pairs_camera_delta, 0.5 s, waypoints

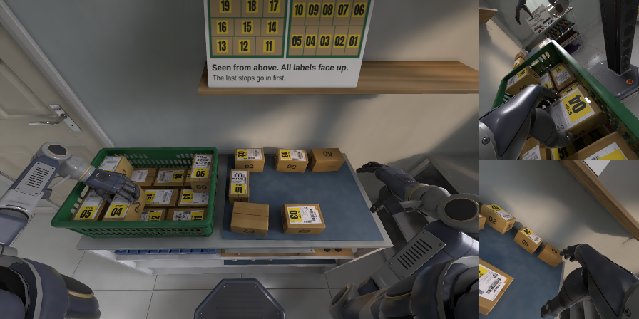R 386 89 539, 0 44 90, 0 -90 44, 96, tips 15 -15 122, 21 107 123, 4 109 124, -12 109 120, -28 106 101. L -434 150 654, 0 71 71, -100 0 1, 75, tips 16 -6 125, 21 -96 126, 4 -95 125, -13 -95 122, -28 -93 108. Base. Head 0 50. Camera 749, 0 -64 -77

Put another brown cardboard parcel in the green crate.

R: position x=+0 y=+0 z=+0 thumb thumb_x=+0 thumb_y=+0 thumb_z=+0 index index_x=+0 index_y=+1 index_z=+1 middle middle_x=+0 middle_y=-1 middle_z=+1 ring ring_x=+0 ring_y=+0 ring_z=+0 little little_x=+0 little_y=+1 little_z=+0 | L: position x=+0 y=+0 z=+0 rotation rx=+0.0 ry=+0.1 rz=-0.2 grip=+5 thumb thumb_x=+0 thumb_y=+4 thumb_z=+0 index index_x=+0 index_y=-2 index_z=+0 middle middle_x=+0 middle_y=-3 middle_z=+0 ring ring_x=-1 ring_y=-3 ring_z=+0 little little_x=+0 little_y=-2 little_z=-1 | base forward=+0 left=+0 turn_left=+0.0
